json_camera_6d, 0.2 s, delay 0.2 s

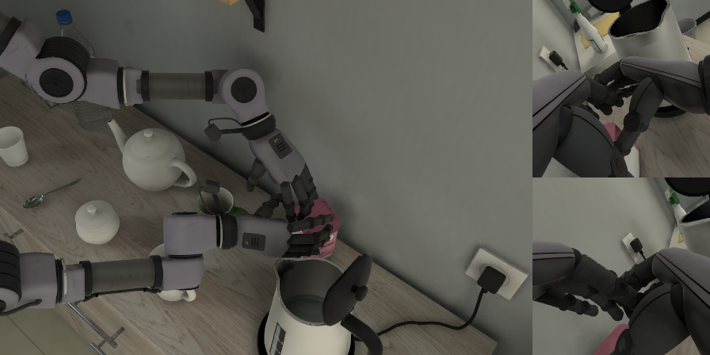R 67 62 995, 66 -31 68, 74 39 -54, 96, tips 15 -12 123, 26 104 125, 5 106 126, -16 106 122, -40 102 103. L 13 46 1002, -6 73 68, -74 -49 46, 96, tips 15 12 123, 26 -105 124, 5 -106 125, -16 -106 122, -40 -102 103. Base. Camera 964, 1 -65 -76
{"right": {"position": [0.067, 0.062, 0.995], "rotation": [0.094, -0.867, -0.490, 0.745, 0.387, -0.543], "gripper": 0.096, "thumb": [0.015, -0.012, 0.123], "index": [0.026, 0.104, 0.125], "middle": [0.005, 0.106, 0.126], "ring": [-0.016, 0.106, 0.122], "little": [-0.040, 0.102, 0.103]}, "left": {"position": [0.013, 0.046, 1.002], "rotation": [-0.666, 0.474, -0.575, -0.743, -0.489, 0.457], "gripper": 0.096, "thumb": [0.015, 0.012, 0.123], "index": [0.026, -0.105, 0.124], "middle": [0.005, -0.106, 0.125], "ring": [-0.016, -0.106, 0.122], "little": [-0.040, -0.102, 0.103]}, "base": [0.000, 0.000, 0.000]}

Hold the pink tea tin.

{"right": {"position": [0.069, 0.069, 0.999], "rotation": [0.116, -0.866, -0.486, 0.754, 0.395, -0.524], "gripper": 0.096, "thumb": [0.015, -0.012, 0.123], "index": [0.026, 0.106, 0.125], "middle": [0.005, 0.106, 0.126], "ring": [-0.016, 0.106, 0.122], "little": [-0.040, 0.102, 0.103]}, "left": {"position": [0.013, 0.046, 1.003], "rotation": [-0.666, 0.474, -0.575, -0.743, -0.487, 0.459], "gripper": 0.096, "thumb": [0.015, 0.012, 0.123], "index": [0.026, -0.105, 0.124], "middle": [0.005, -0.106, 0.125], "ring": [-0.016, -0.106, 0.122], "little": [-0.040, -0.102, 0.103]}, "base": [0.000, 0.000, 0.000]}
